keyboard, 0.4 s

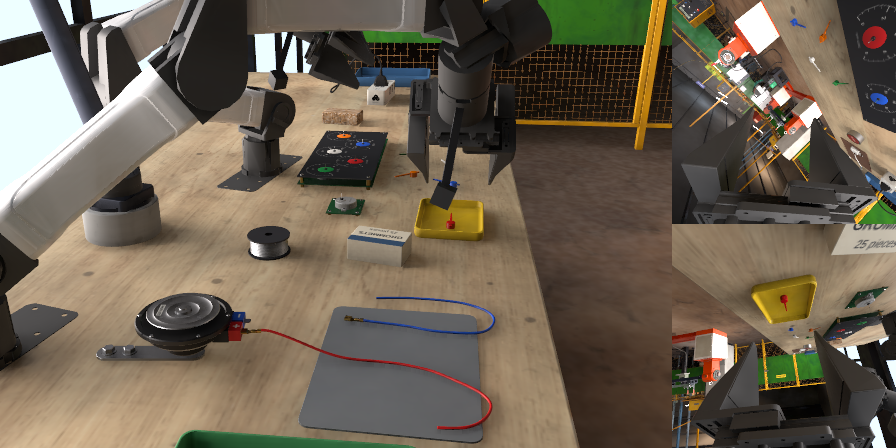R 152 282 832, 12 73 68, -99 1 16, 75. L 36 202 1117, 90 43 -1, -28 61 74, 75. Camera 369, 0 38 92, 100 1 0

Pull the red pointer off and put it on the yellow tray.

R> a5 f9 s2 k1 j1
